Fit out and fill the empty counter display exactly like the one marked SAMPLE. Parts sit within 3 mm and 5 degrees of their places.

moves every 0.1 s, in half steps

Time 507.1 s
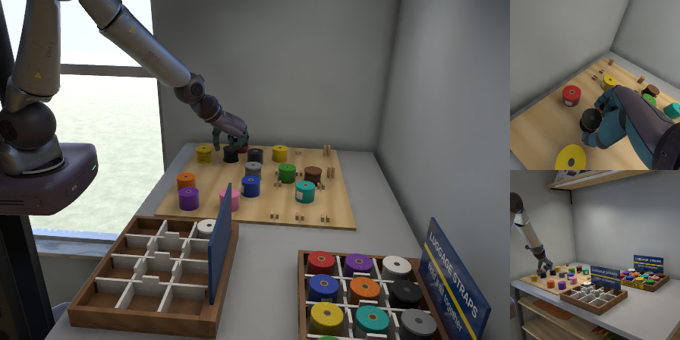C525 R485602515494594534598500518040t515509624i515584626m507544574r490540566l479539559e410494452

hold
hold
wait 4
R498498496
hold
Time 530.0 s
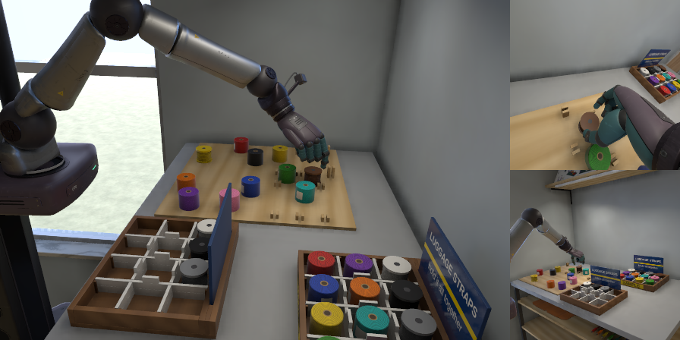C525 R540596480526594522565500424032t515514624i515580626m507544574r490540566l479539560e434511453

R498528500
R498530498502500498500
R498526498
R498520498
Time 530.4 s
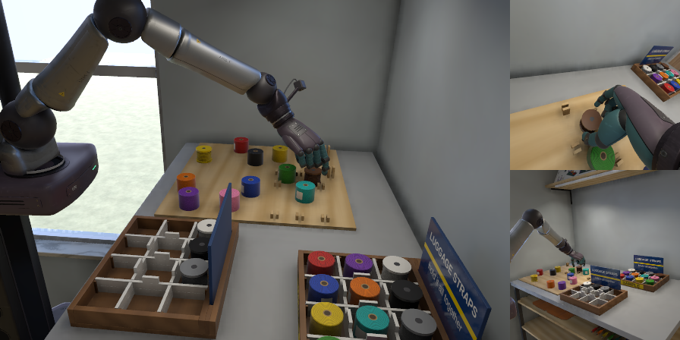C525 R540601480526594522565500424039t515510624i515584626m507544574r490540566l479539560e435512453

R498512498500502500500
hold
hold
R498498498500500500500
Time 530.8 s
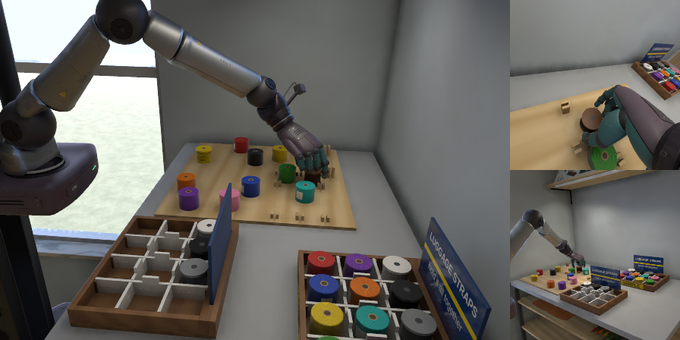C525 R540603479526594522565500424039t515510624i515584626m507544574r490540566l479539560e436513454

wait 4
Rt500506500i500496500
hold
Rt500506500i500496500
Rt500504500i500495500
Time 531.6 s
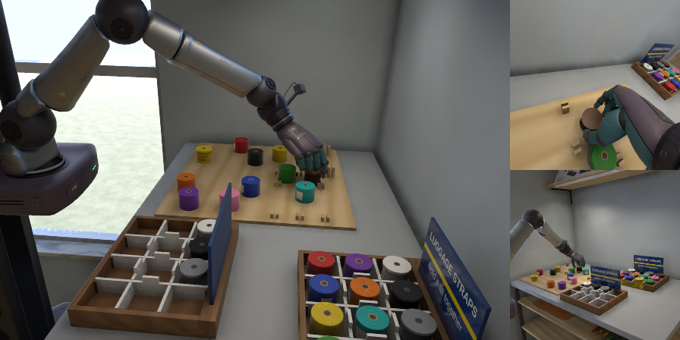C525 R540603479526594522565500424031t515516624i515580626m507544574r490540566l479539560e436513453

Rt500503500i500495500
Rt500503500i500494500
Rt500504500i500494500
Rt501501500i501497500
Rt501506499i501493499m500500498r500500498l500500498
R500500500t501507499m500500497r500500497
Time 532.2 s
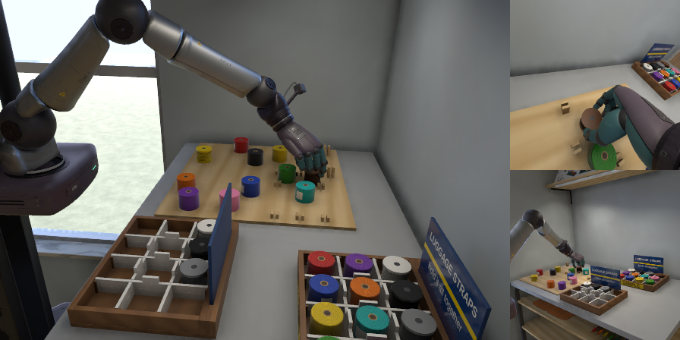C525 R540602479526594522565500424027t515517625i515575626m507544574r490540565l479539559e436513453

R500490500t500509499i501491499m500500497l501500497
R498474500m500500497r500500497
R492452492m500500497r500500497l501501498e482484486
R478436480m500500497r500500497l500500498e466470478
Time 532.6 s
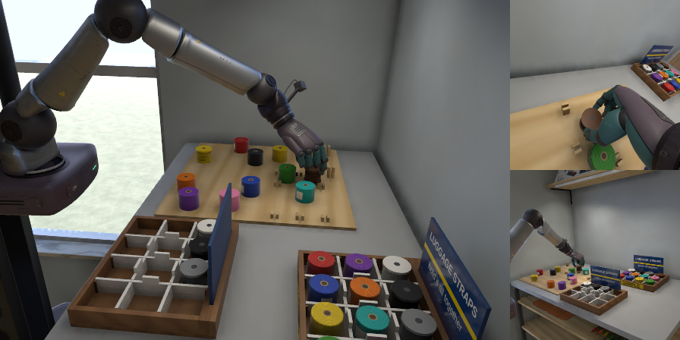C525 R540600480526594522565500424026t515518624i515574626m507544569r490540561l479540556e435512453

R455432461
R429442437m500500497r500501498l500500498
R407458417
R393474406500502500500
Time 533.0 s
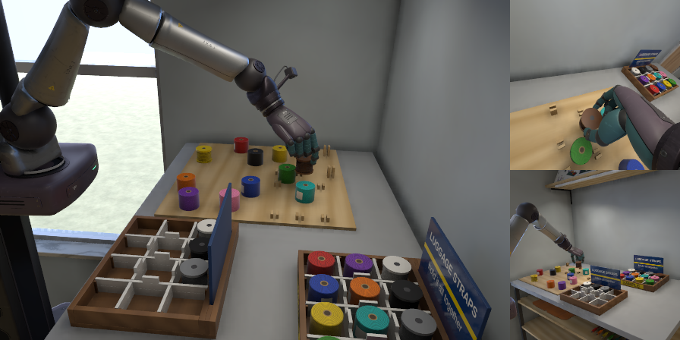C525 R531591472526594522565500424026t515518625i515574626m507544566r491541559l479540554e424503449

R387484400t501508499m500501498r499501499l500501499e396438473
R383492398e394444479
R383496398500504502500e394450487
R383496398e394454499
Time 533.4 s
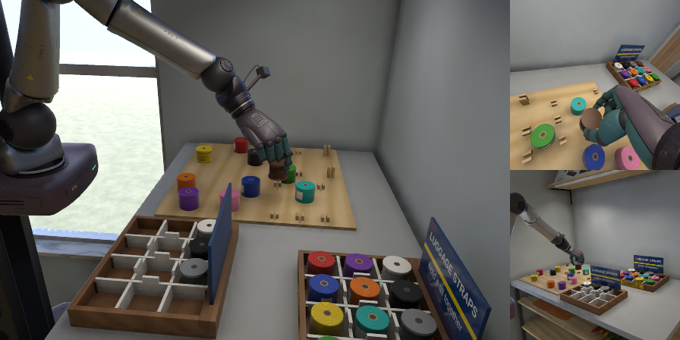C525 R513589457527594522564500423027t515518625i515574626m507545564r490542558l478541553e408494446

R383496398e394460509
R383496398500504500500e396464517
R383498398
R383498398
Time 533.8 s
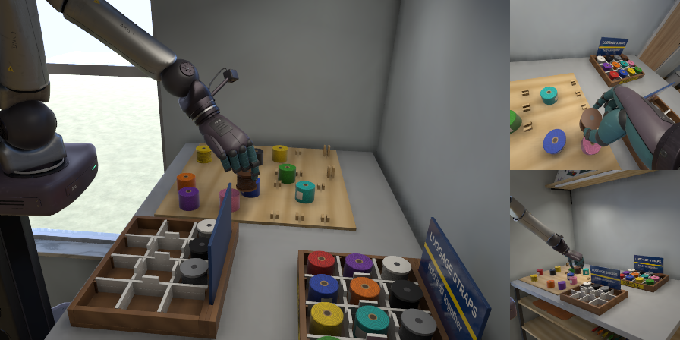C525 R495588441527594522562500422027t515518625i515574626m507545564r490542558l478541553e391488448

R385496398500502500500
R387496396500504500500
R394496393
R408496389e448496513
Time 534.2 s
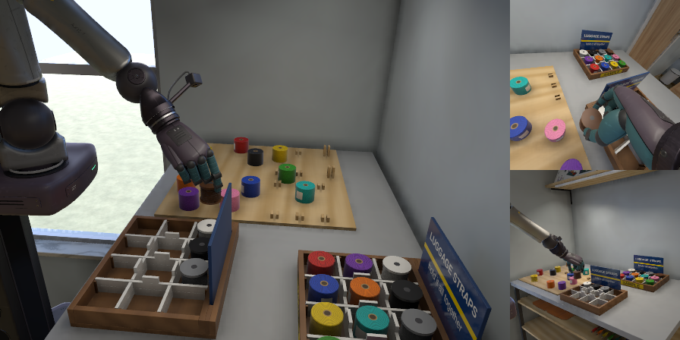C525 R478588426528594522561500421027t515518625i515574626m507545564r490542558l478541553e378485453

R424496383498502502500
R442496371
R460494361498504500500
R484496352
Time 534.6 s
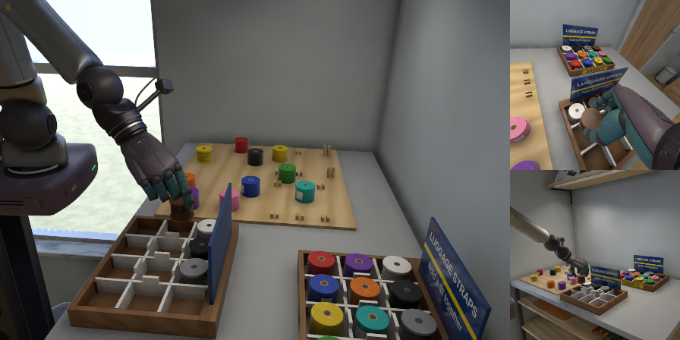C525 R467588407527594521560500420027t515518625i515574626m507545564r490542558l478541553e373485449

R506496350
R526498352500502500500
R538500359500504500500
R540504371
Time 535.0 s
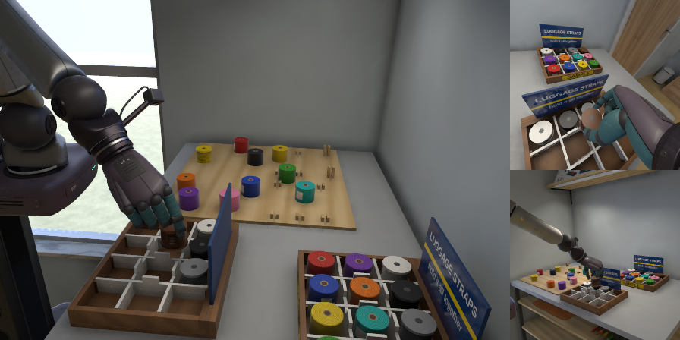C525 R469587384528594521559500419027t515518625i515574626m507545564r490542558l478541553e373491431

R538506387
R535510406
R527514424
R519522448
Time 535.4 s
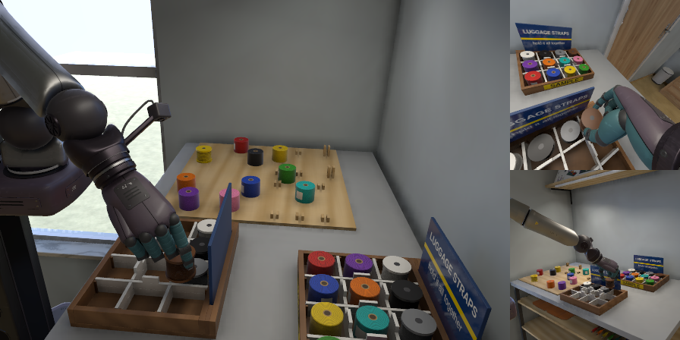C525 R475589368528594521558501419027t515518625i515574626m507545564r490542558l478541553e377497419

R510524470
R504518488
hold
R500502500
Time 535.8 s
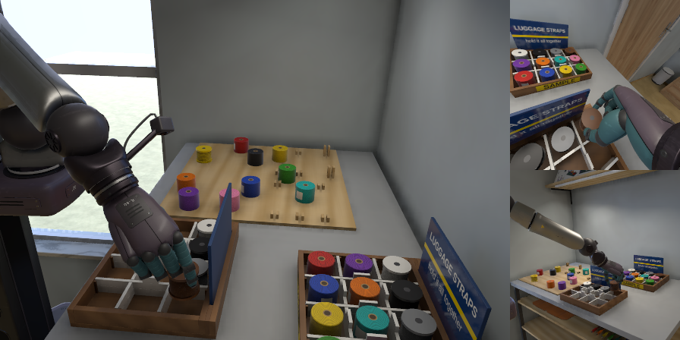C525 R476592364528594520558500419027t515518625i515574626m507545564r490542558l478541553e379500415

hold
hold
hold
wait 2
Rt502508499i500492498r500501499
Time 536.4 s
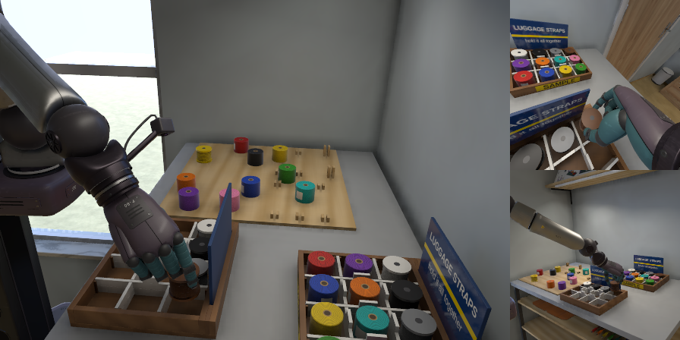C525 R476592364528594520558500418027t515518625i515574626m507545564r490542558l478541553e379500415

hold
hold
hold
R498510500
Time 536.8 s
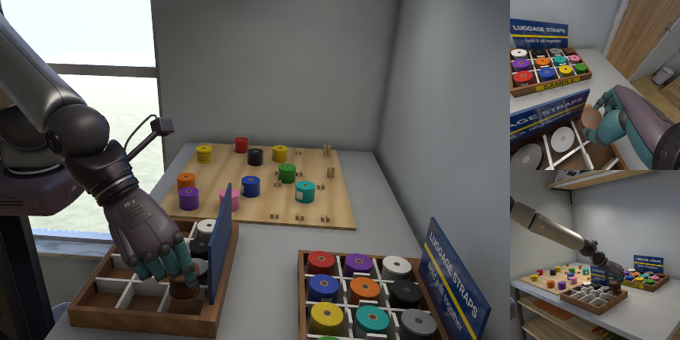C525 R476592364528594520558500418027t516518625i514574625m507545564r490542557l478541553e379500415

R498524500
R496538500
R498542502
R498540502t499508499
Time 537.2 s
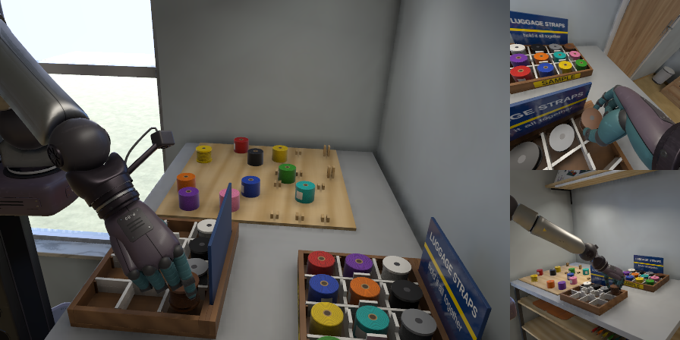C525 R476598364528594520558500419027t516518625i514574625m507545564r490542557l478541553e380501413

R498536502
R498528502
R498520502
R498512502
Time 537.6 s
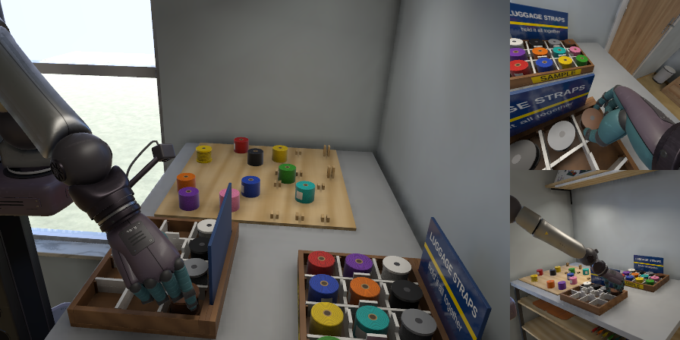C525 R476602364528594520558500418027t515518625i514574625m507545564r490542557l478541553e382503412

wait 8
Rt500504500i501496500
Rt500501500i500499500
Rt500498500i500502500
Rt500497500i500503500
hold
Rt500499500m500500501
R500490502t500501500m500499505r500500503l500499502
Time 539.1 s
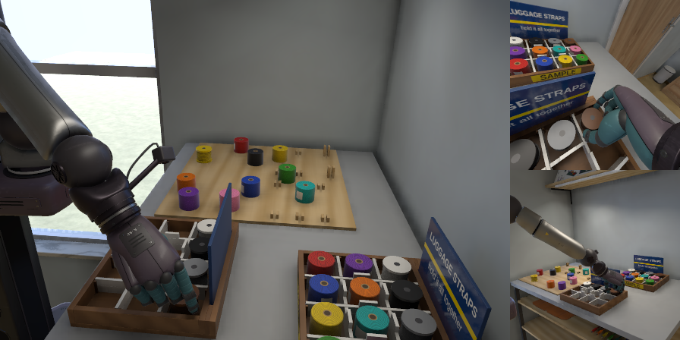C525 R476603364528594520558500418031t515515625i514577626m507545564r490542557l478541553e382503411

R498472502m500499507r500500504l501498503
R490456512m500499507r500499503l501499505
R474446532498500502500m499500505r500500502
R459452563496498504500r500500502l500500503
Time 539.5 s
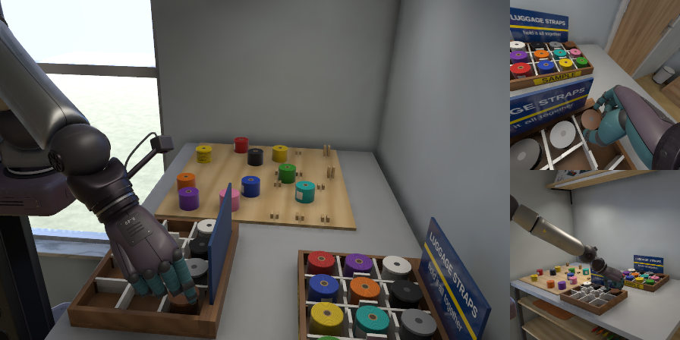C525 R475598365528594520558500418030t515516625i514577626m506544572r490542561l479539557e380500414

R451464597494498510500m500500502r500500502
R454480627490496512500r500500502l500500502
R464490645488494516500r500500502
R474496654488494516500
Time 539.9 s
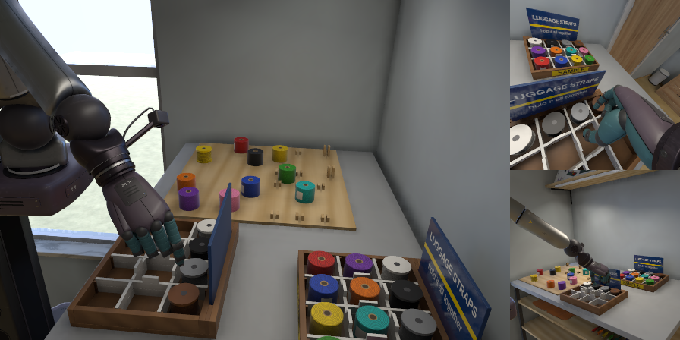C525 R469594382522596516559500419030t515516625i514578626m506544574r490542564l479539560e379491431

R482496658488494518500r500499501
R488494658488494516500
R490494658486494516500r500499501
R492494658486494516500r500499501
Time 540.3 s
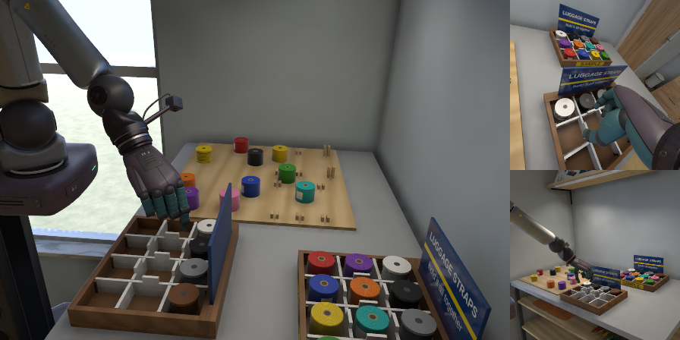C525 R466593406513599510562500421030t515516625i514578626m506544574r490541565l479539560e382485453

R494496656486496516500
R494498648488496514500
R494500636488496512500
R496504620490496510500
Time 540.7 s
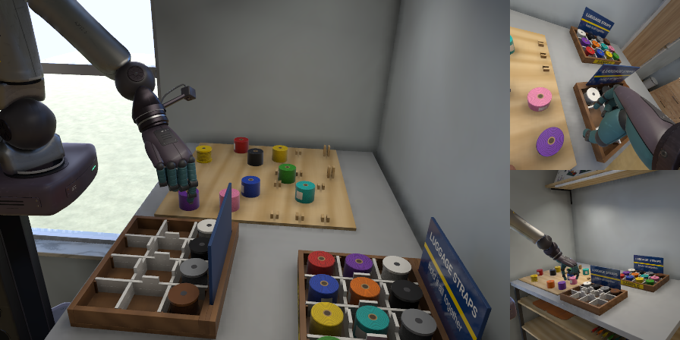C525 R466593429504600504564500423030t515516625i514578626m506544574r490540566l479539560e378484461

R495508602492498508500
R497512582496498506500
R497516560
R497516540e516500490
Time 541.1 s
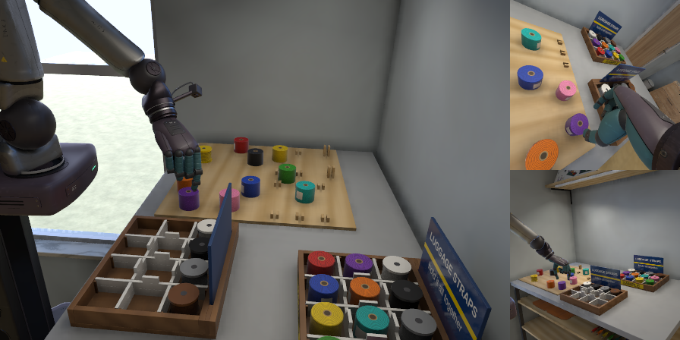C525 R465595443500600500565500424030t515516625i514578626m506544574r490540566l479539560e379484462

hold
hold
hold
hold
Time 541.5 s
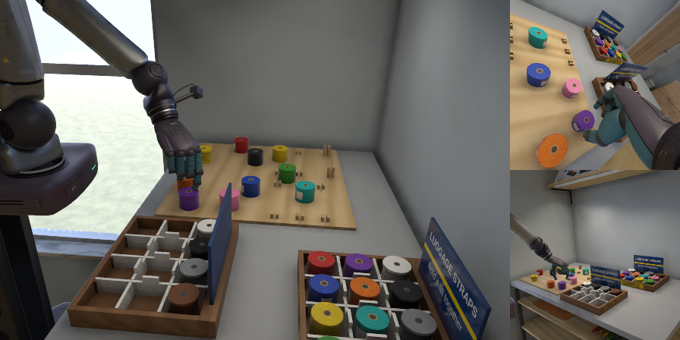C525 R465596446500600500565500424030t515516625i514578626m506544574r490540566l479539560e380484461

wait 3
R500500498
R500500496
hold
hold
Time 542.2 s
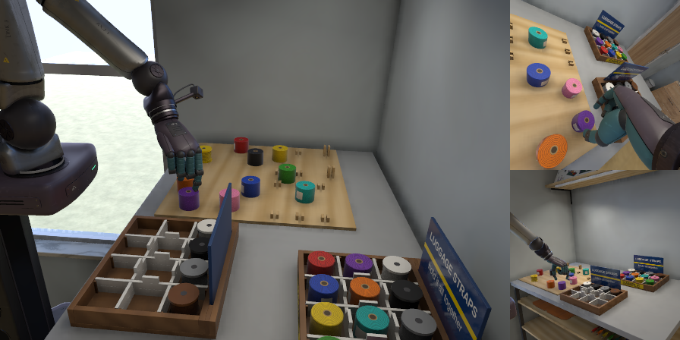C525 R465596446500600500565500424030t515516625i514578626m506544574r490540566l479539560e380484461

hold
hold
R498510500t500493500i501507500
R498520500
R498530500i500505500
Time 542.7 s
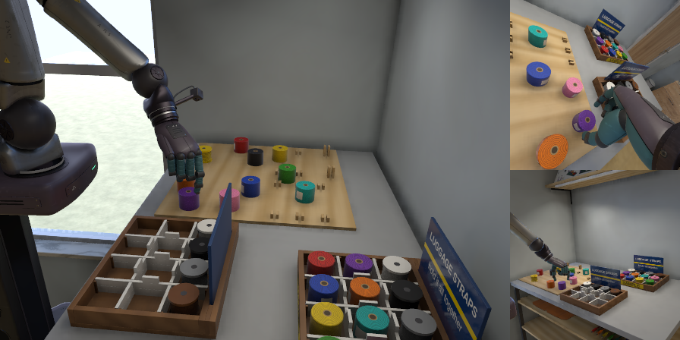C525 R465598446500600500565500424038t515510625i515584626m506544574r490540566l479539560e381484460

R498532498
R498528498
R500522498
hold
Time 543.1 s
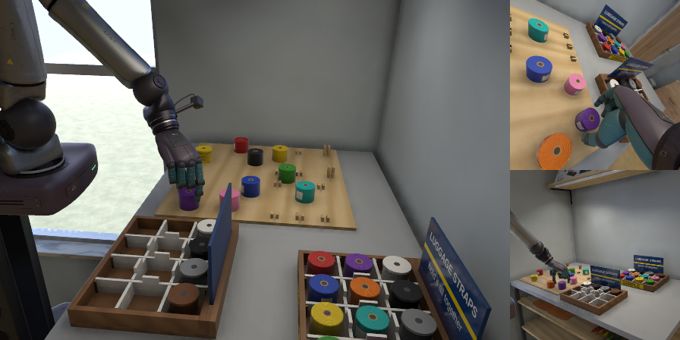C525 R465602446500600500565500424040t515509625i515584626m506544574r490540566l479539560e385485459

hold
R498502500
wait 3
Rt500506500i500496500
hold
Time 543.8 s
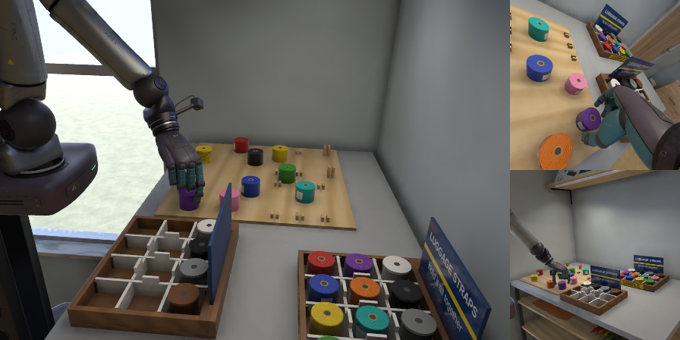C525 R465603446500600500565500424038t515510625i515583626m506544574r490540566l479539560e386485458

Ri500495500
Rt500504500i500495500
Ri500495500
Rt500503500i500494500
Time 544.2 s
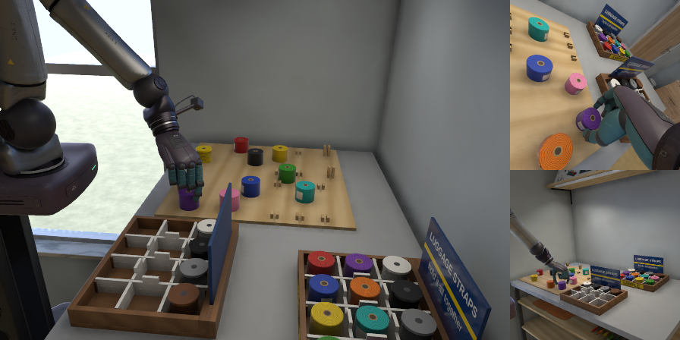C525 R465603446500600500565500424029t515516625i515577626m506544574r490540566l479539560e386485458

Rt500504500i500494500
Rt500501500i500499500
Rt501505499i501495499m500500499r500500499l500500499
Rt501508499i501492499m500500497r500500497l500500497
R498490498l501500497
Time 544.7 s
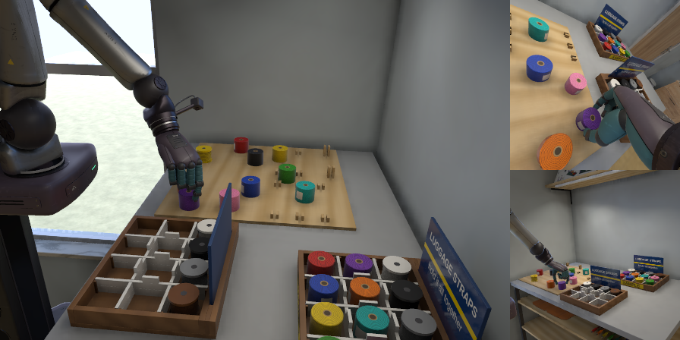C525 R465603446500600500565500424026t515517625i515574626m507544573r490540565l478539559e386485458

R498476498t500508499i501492499m500500497r500500497
R498456494m500500497r500500497l501501498
R500440488m500500497l500500498
R500432466m500500497r500500497l500500498
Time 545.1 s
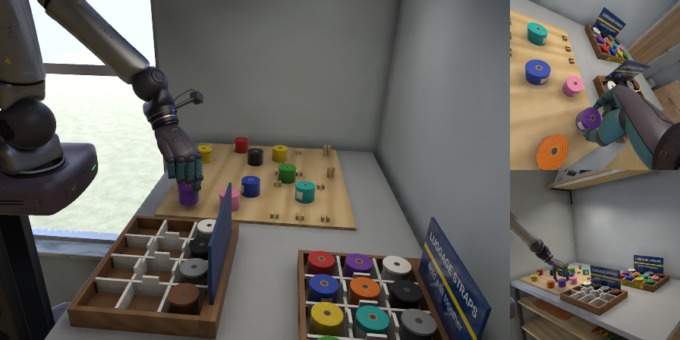C525 R465598445500600500565500424026t515518625i515574626m507544569r490540561l479540556e382485460

R499436434m500500497l500500498
R499450404
R500464386m500501498r500501498l500501498
R498480384
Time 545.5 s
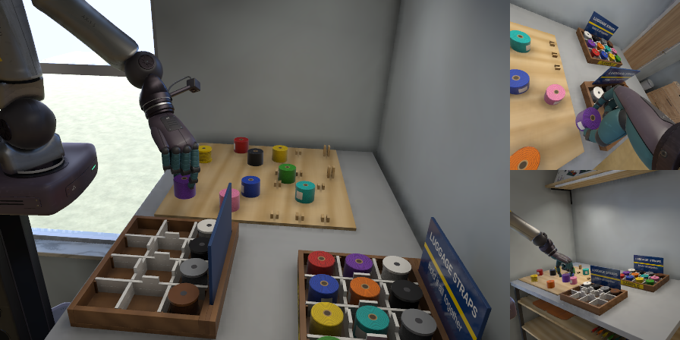C525 R465589434500600501565501424026t515518625i515574626m507544566r490540559l479540553e375484462

R500488390
R499498404t501508499m500500499r500502499l500501499
R499504418
R497514438
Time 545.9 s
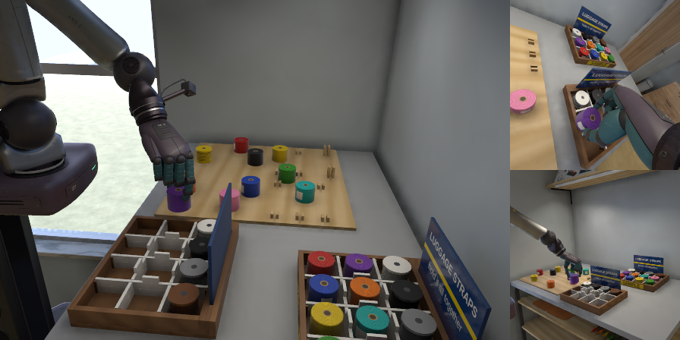C525 R465588418500600501565501424027t515518625i515574626m507545565r490542557l478541552e378484460

R497522460
R500522478
hold
hold
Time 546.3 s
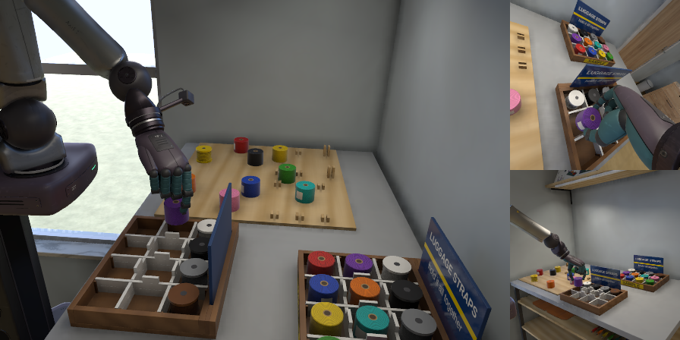C525 R465592413500600501565501424027t515518625i515574626m507545564r490543557l478542552e381485458

hold
R498500500
hold
hold
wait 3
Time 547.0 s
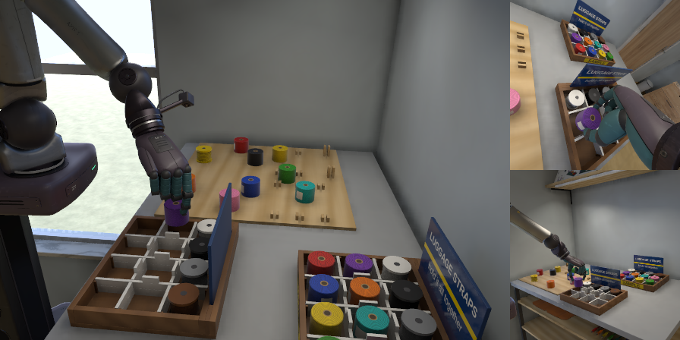C525 R465592413500600500565500424027t515518625i515574626m507545564r490543557l478542552e381485457

R498512498
R498524496
R498538496
R498544498
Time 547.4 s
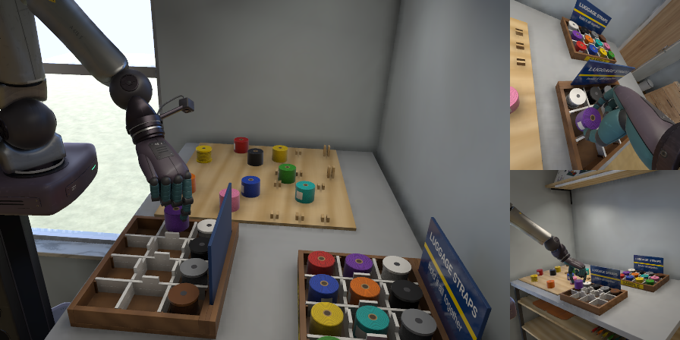C525 R465596412500600500565500424026t515518625i515574626m507545564r490543557l478542552e383485456

R498544500
R498538500
R498530500
R498520500
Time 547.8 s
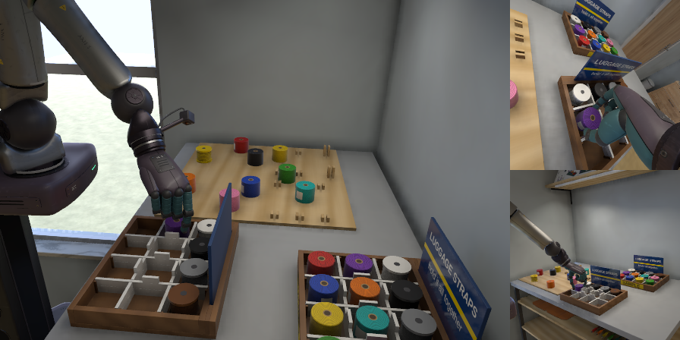C525 R465602412500600500565500424026t515518625i515574626m507545564r490543557l478542552e388486454

R498512500
hold
hold
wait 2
Rt500504499i500496499
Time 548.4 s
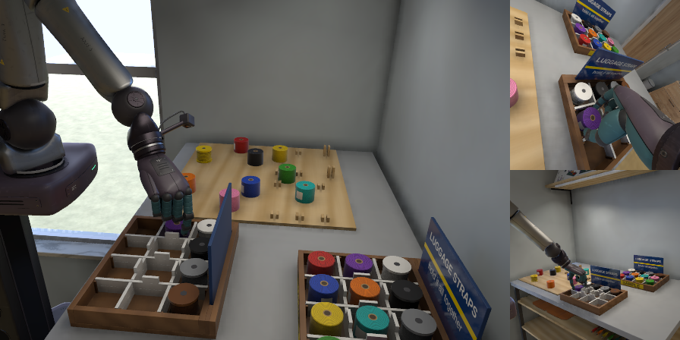C525 R465603412500600500565500424027t515517624i515574626m507545564r490543557l478542552e389486454

Rt499500500i500500501
Rt500498500i500502500
Rt500497500i500503500
hold
Rt500499500i500502500m500500501
R498492500t500501500m500499505r500498503l501498503
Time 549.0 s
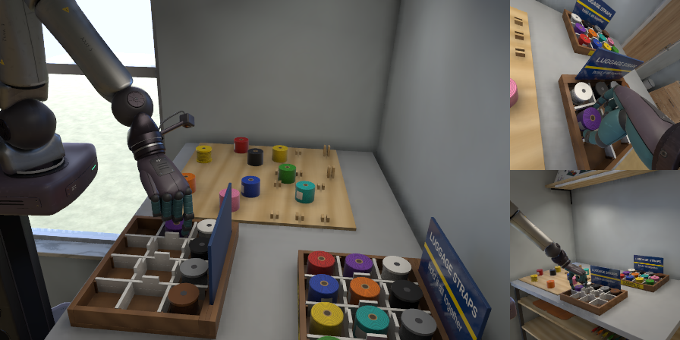C525 R465603412500600500565500424031t515514624i515577626m507545565r490543557l478542552e389486454

R498476500t500502500m500499507r500497504l500499503
R498462512m500500506r500499506l501498504
R494454534m500500504r500500505l500499505
R493456566m500500503
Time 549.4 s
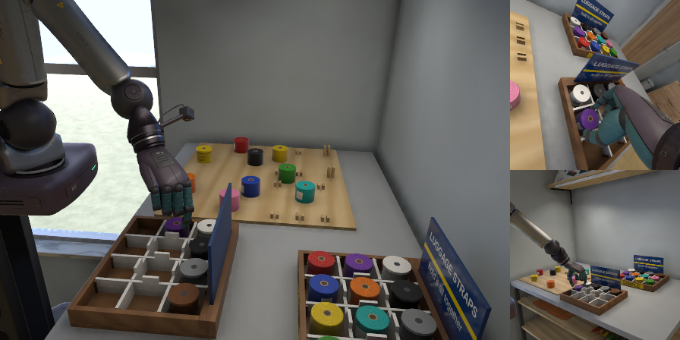C525 R465598414500600500565500424030t515516624i515578626m507544572r491540563l479539557e385485456

R489464598r500500502l500500502
R486476620r500500502l500500501
R484484634
R484490638
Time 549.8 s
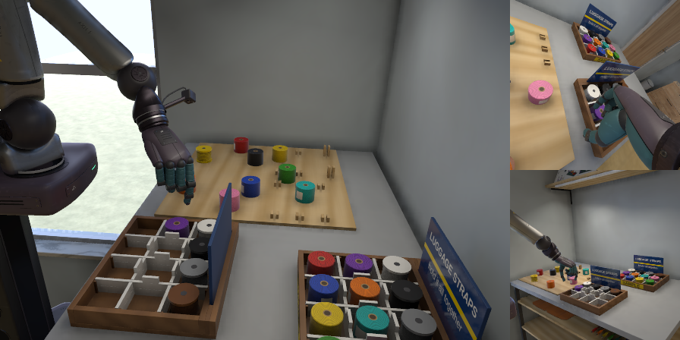C525 R463594430500600500565500424029t515516624i515578626m507544574r491540566l478539559e378484462

R484494636
R486498628
R486502616
R489504600
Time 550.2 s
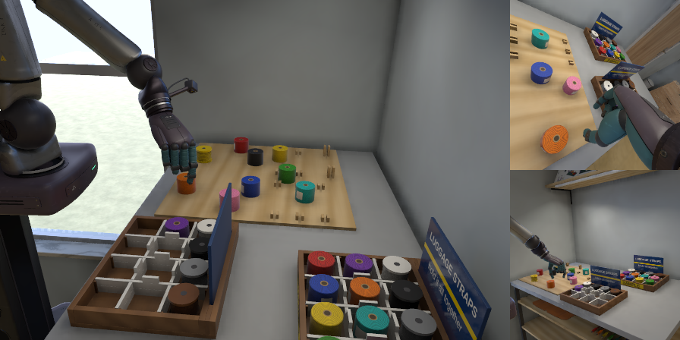C525 R462593451500600500565500424029t515516624i515578626m507544574r491540566l478539559e375484464

R489506586
R493510568
R495516552
R496516532
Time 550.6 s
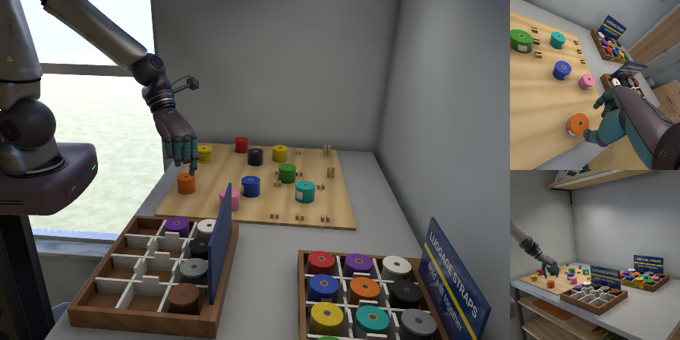C525 R461595463500600500565500424029t515516624i515578626m507544574r491540566l478539559e377484463

hold
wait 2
R498500500
hold
hold
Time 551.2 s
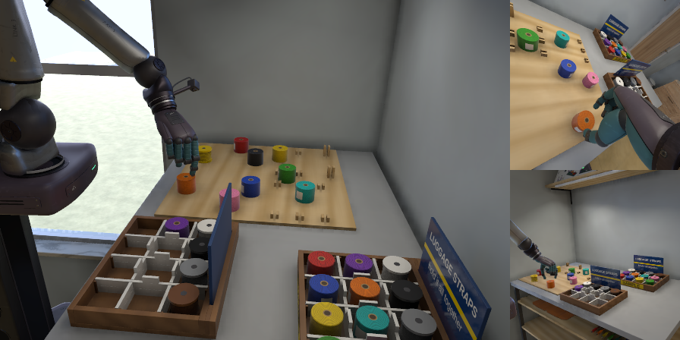C525 R461596465500600500565500424029t515516624i515578626m507544574r491540566l478539559e379484463

hold
R498510500t500495500i500505500
R498520500t500493500i500507500
R498530500e532504490
R498532500
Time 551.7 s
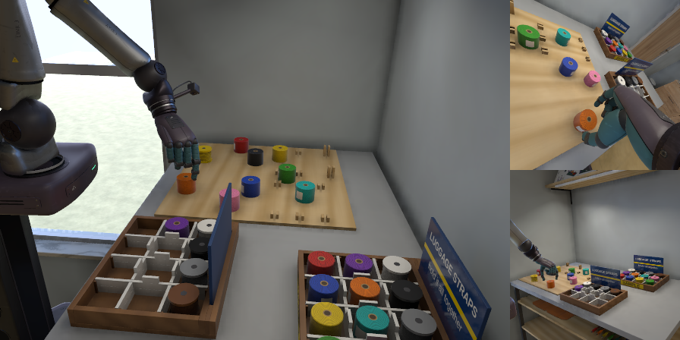C525 R461599466500600500565500424039t515510624i515584626m507544574r491540566l478539559e382484463

R498528500
R498520500
R498512498
hold
